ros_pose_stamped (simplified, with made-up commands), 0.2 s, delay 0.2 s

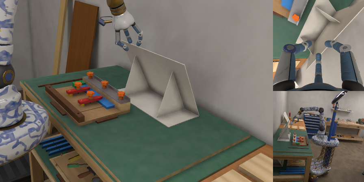R 577 -40 315, 48 3 -88, 87 7 48, 42, tips 0 -30 147, 25 14 147, -25 15 147. Base. Camera -126 -945 593, 59 71 -39, 79 -61 8
pose: {position: {x: 0.5767, y: -0.0402, z: 0.3153}, orientation: {x: 0.657, y: 0.712, z: 0.179, w: 0.173}}
gripper: {position: 0.0420}
thumb: {thumb_x: 0.0000, thumb_y: -0.0295, thumb_z: 0.1468}
index: {index_x: 0.0247, index_y: 0.0143, index_z: 0.1467}
middle: {middle_x: -0.0251, middle_y: 0.0146, middle_z: 0.1468}
base: {forward: 0.0000, left: 0.0000, turn_left: 0.000}

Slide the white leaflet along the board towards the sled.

pose: {position: {x: 0.4890, y: -0.0115, z: 0.2857}, orientation: {x: 0.639, y: 0.761, z: 0.079, w: 0.085}}
gripper: {position: 0.0802}
thumb: {thumb_x: 0.0000, thumb_y: -0.0480, thumb_z: 0.1468}
index: {index_x: 0.0417, index_y: 0.0244, index_z: 0.1468}
middle: {middle_x: -0.0419, middle_y: 0.0236, middle_z: 0.1469}
base: {forward: 0.0001, left: -0.0001, turn_left: 0.000}
